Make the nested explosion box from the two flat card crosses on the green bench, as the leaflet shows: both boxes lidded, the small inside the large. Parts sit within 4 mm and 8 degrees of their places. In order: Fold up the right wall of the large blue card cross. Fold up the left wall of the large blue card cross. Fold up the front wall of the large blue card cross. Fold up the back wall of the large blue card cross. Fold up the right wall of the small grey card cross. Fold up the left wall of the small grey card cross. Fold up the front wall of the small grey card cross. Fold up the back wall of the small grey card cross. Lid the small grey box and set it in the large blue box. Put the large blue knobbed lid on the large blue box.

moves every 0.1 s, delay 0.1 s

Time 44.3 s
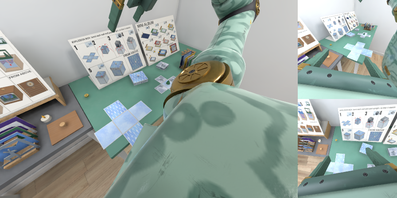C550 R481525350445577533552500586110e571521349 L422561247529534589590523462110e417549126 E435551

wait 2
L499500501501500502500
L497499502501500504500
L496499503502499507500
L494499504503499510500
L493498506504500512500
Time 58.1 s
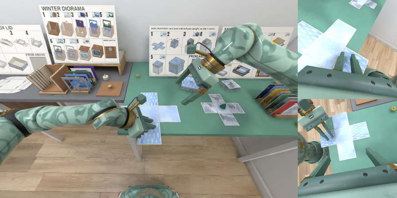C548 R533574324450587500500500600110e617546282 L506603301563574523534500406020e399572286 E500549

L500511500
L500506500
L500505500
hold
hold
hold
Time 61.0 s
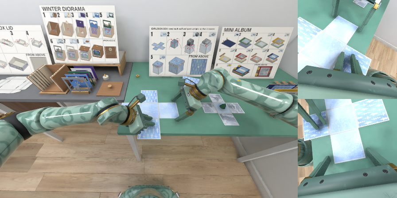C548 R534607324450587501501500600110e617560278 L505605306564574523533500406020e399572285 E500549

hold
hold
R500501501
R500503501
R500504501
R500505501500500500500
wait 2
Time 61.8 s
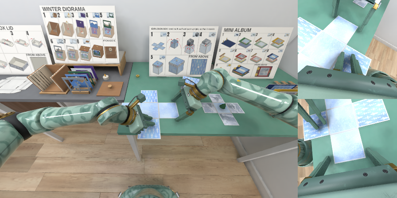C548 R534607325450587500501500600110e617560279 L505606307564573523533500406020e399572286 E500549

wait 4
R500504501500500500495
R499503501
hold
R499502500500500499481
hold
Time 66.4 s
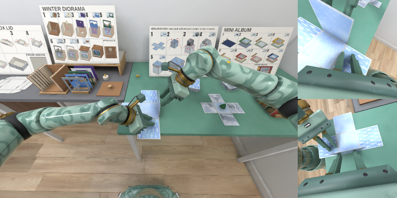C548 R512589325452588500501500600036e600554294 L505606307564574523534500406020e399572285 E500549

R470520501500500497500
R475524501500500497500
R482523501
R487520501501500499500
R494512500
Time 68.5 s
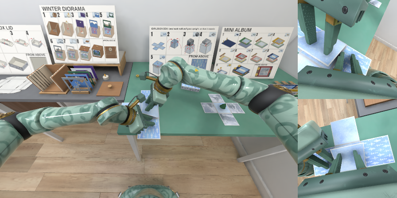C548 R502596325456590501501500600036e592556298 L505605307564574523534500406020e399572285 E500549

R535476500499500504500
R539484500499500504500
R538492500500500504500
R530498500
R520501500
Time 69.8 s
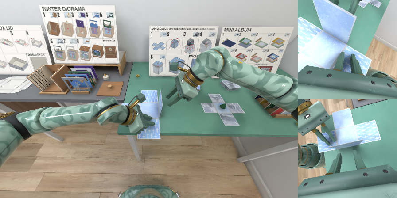C548 R523589325450587501501500600036e611553287 L505605307564574523534500406020e399572285 E500549

R506501488500501500497 L492493502499501502513
R507503480499504498500 L485485505500504502500
R506506475499507496497 L477481508500507503528
R501510475498511494500 L469485514499511506500
R496512478498514492495 L465490518499514507527
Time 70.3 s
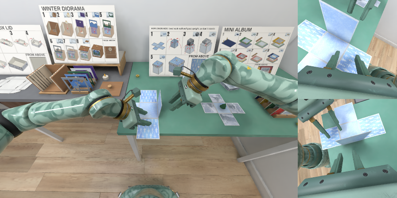C548 R526591316454589504510500600030e615554283 L497600310562577518526501404059e391563284 E500549

R494512479498515491500 L463492520498515507500
R494511479498515492496 L462494520498514507520
R493511479498516493500 L463500519499512507500
R491510482499516495500 L466507518500509506504
R486508487501515498500 L474514515500505505500
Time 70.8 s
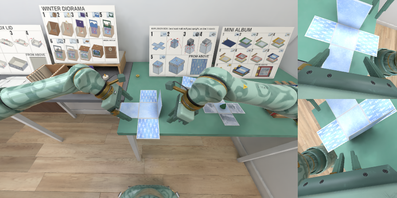C548 R522597304470595512538501592021e609555288 L477598321554584501502500400110e385554281 E500549

R481505492503514502500 L483517510500502504500
R478503497504514505500 L492517505
R476502501506514507500 L497515501
R474501502507514508500 L499511500
R474501501506514509500e477508510 L500507500
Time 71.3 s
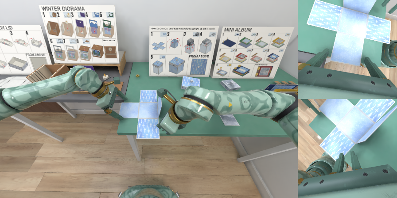C548 R511600302469591527562498578021e598561293 L470606324550587499498500400110e385556281 E500549

R475501501506514509500e478493514
R477502502506513508500e475464520
R482506501505510506500e474448520
R489510501503507504500e475448515
R496513501e480459508
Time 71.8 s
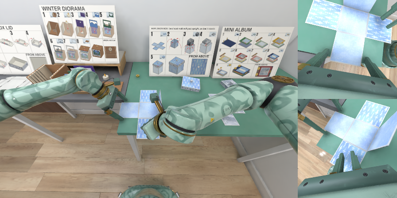C548 R499602303465582545578499562021e584543303 L470606325550586499498500400110e385556281 E500549

R499514501499501500500e483469504
R500511500e487478502
R501507499e490485501
Re495493501
hold
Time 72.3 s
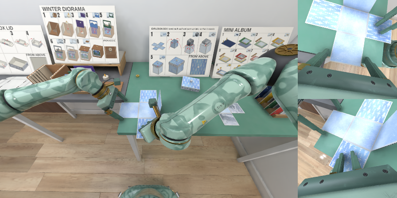C548 R498606304464581547579500561021e578531304 L470606325550586499498500400110e385556281 E500549

hold
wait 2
L499504500
L498504501500500501495
L497504501
L496503501500499501481
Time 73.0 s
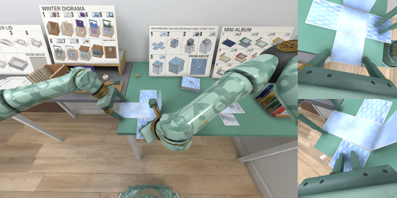C548 R498605303464581547579500561021e578530304 L470606325551586499498500400105e385556281 E500549

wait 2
R502507499
hold
L497499501
L498494501
L500485501
L503477501
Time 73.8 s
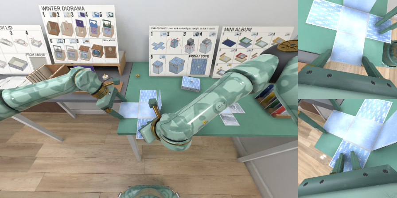C548 R498605303464581546579500561021e578530304 L470604325550587499499500400096e385554281 E500549

L507474501
L511475501
L513477500
L514480500
L511486500
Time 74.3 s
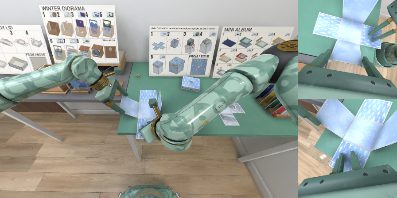C548 R498605303464581546579500561021e578530304 L475592325549587499499500400096e388549285 E500549

L507491501500501499513
L504494501
L501496500
hold
L499501500500500500495
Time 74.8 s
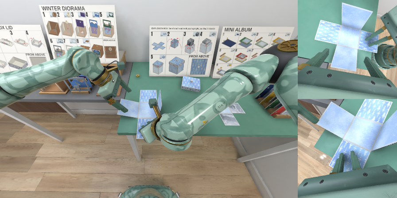C548 R498605303464581546579500561021e578530304 L478589325550587499499500400109e389549286 E500549

L494503500
L487506500500500500480
L477511500
L469515501500500500471
L468520501
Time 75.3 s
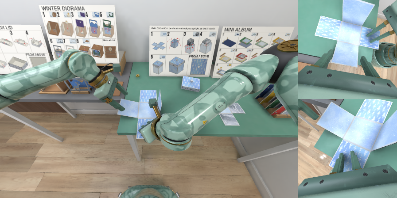C548 R498605303464581546579500561021e578530304 L470592325550587499499500400070e384550281 E500549

L474523501500500500480e487503484
L487522500
L499517500
L509507500
L514496500
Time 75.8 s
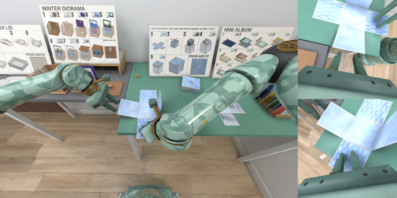C548 R498605303464581546579500561021e578530304 L462603325550586499498500400036e381553277 E500549

L516486500
L518480499
L522477500
L526476500
L530480500
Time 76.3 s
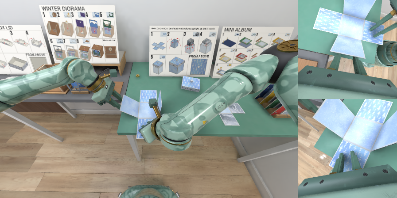C548 R498605303464581546579500561021e578530304 L472594325550587500499500400036e387549284 E500549

L534485499
L536492500500500501500
L537498500500500502500
L536506500500500503500
L533513500500500504500
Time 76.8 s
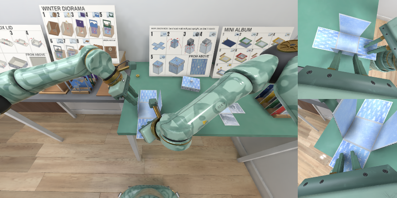C548 R498605303464581546579500561021e578530304 L491589325548588499498500400036e401548295 E500549

L530520500500500504500
L526524500500500503500
L520523500
L513519500501500501500
L506512500
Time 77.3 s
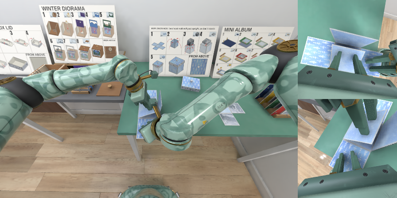C548 R498605303464581546579500561021e578530304 L505600324543590499498500400036e414552300 E500549

L502505500
L501501500
hold
L500500500
hold
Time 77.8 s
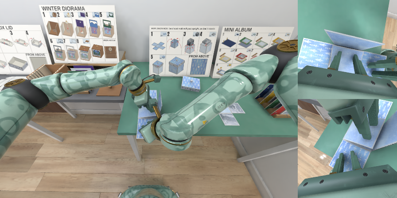C548 R498605303464581546579500561021e578530304 L506602324542591500498500400036e414553300 E500549

hold
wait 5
L499498500
L496493500
L489484500500500499500
L482477500500500498500
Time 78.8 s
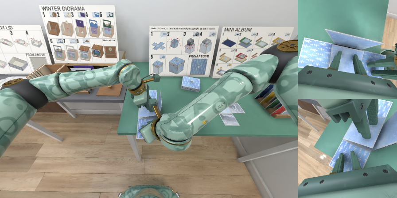C548 R498605303464581546579500561021e578530304 L504600324542591500498501400036e412551300 E500549

L473474500499500496500
L465476501499500495500
L461484501500500496500
L461492501500500497500
L470498500
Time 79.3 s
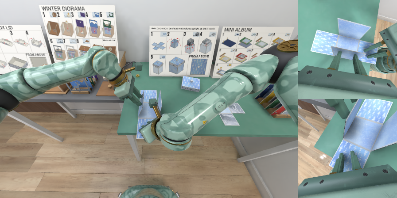C548 R498605303464581546579500561021e578530304 L487588325549587500499501400036e395548291 E500549

L480500500
L490501500
hold
hold
hold
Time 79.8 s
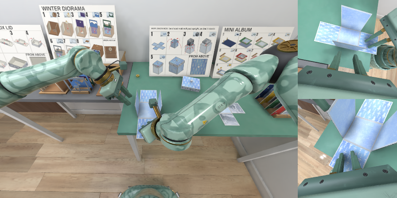C548 R498605303464581546579500561021e578530304 L480588325550587499499500400036e391548288 E500549

hold
L499499501500500499519
L499498501500500499540
R501505499 L499496500500500498540
R502501497498501499504 L500494500500500496534
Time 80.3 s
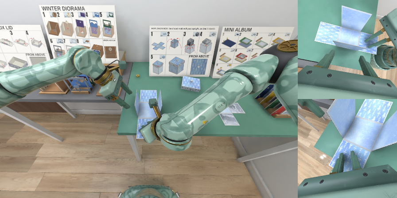C548 R498605303464581546579500561021e578530304 L479587325551586500499500400095e390548287 E500549

R502495494497503499500 L503493500500500493500
R501489493497506498517 L506493500500500490500
R501488493495510498500 L508498499500500491500
R502491493493513497518 L510503499500500493500
R503495494492515497500 L513509500500500496500
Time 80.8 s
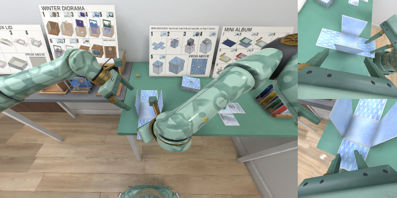C548 R499601300474586544587502549060e575527304 L483586325563578499499500400110e389552285 E500549

R502497494492516497517 L514513500500500498500
R502498494491517497500 L510511500
R502498494491517497517 L505507499500500500496
R502498494492516497500 L502503499
R502498494492516497516 L501501499500500500479
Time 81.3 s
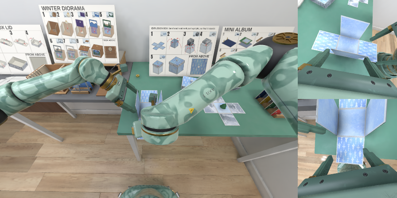C548 R500600297491593535598503519094e569528305 L487590325564577499498500400106e391555286 E500549

R501499494493515497500
R501500495494512498500 L500500500500500499500
R501505496495508498500 L498500500500500497500
R501510498497504499500 L497500500500500495500
R500514499 L495500500500500493500
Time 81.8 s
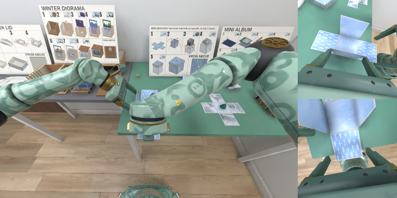C548 R500602294500597525600500499110e566531305 L486591325568574499498500400096e390557285 E500549

R500516500 L494499500500500491500
R500513500 L495499499500500492500
R500508499 L497500499500500494500
hold
hold
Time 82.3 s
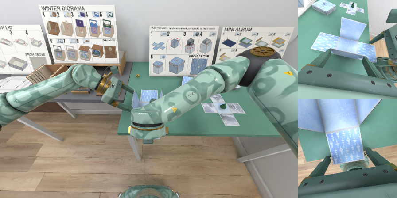C548 R500607294501597526600500499110e565534306 L484591325576565499498500400096e386561280 E500549

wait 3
L500499500
hold
L501499499
L501499499
hold
hold
R500500499500501500500
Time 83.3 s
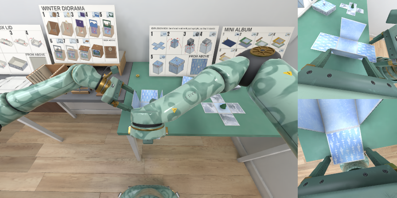C548 R500607294501597526600500499110e565534306 L485590325576565499498500400096e387560280 E500549

R500500500500501500495
R501499500500501500500
R501499500500502500480
hold
hold
